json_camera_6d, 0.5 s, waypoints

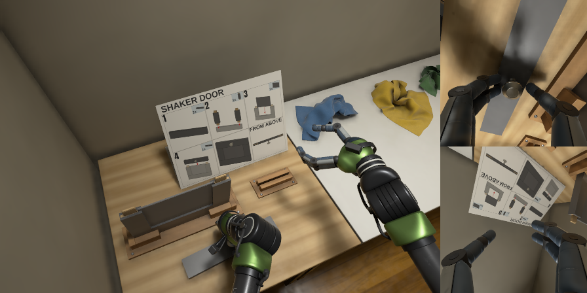R 236 -15 727, -69 -32 65, -56 81 -19, 60, tips 0 -39 146, 12 38 146, -12 38 147. L 34 277 809, -1 58 82, -66 -62 43, 40, tips 0 29 146, 12 -29 147, -12 -28 147. Camera 858, 1 -58 -82
{"right": {"position": [0.236, -0.015, 0.727], "rotation": [0.462, 0.495, 0.736, -0.557, 0.808, -0.193], "gripper": 0.060, "thumb": [0.000, -0.039, 0.146], "index": [0.012, 0.038, 0.146], "middle": [-0.012, 0.038, 0.147]}, "left": {"position": [0.034, 0.277, 0.809], "rotation": [-0.752, 0.535, -0.386, -0.660, -0.615, 0.432], "gripper": 0.040, "thumb": [0.000, 0.029, 0.146], "index": [0.012, -0.029, 0.147], "middle": [-0.012, -0.028, 0.147]}}

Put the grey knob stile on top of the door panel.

{"right": {"position": [0.237, -0.015, 0.726], "rotation": [0.469, 0.494, 0.732, -0.555, 0.810, -0.192], "gripper": 0.060, "thumb": [0.000, -0.039, 0.146], "index": [0.012, 0.038, 0.146], "middle": [-0.012, 0.038, 0.147]}, "left": {"position": [0.034, 0.280, 0.810], "rotation": [-0.752, 0.535, -0.385, -0.660, -0.616, 0.431], "gripper": 0.024, "thumb": [0.000, 0.021, 0.146], "index": [0.012, -0.019, 0.146], "middle": [-0.012, -0.020, 0.147]}}
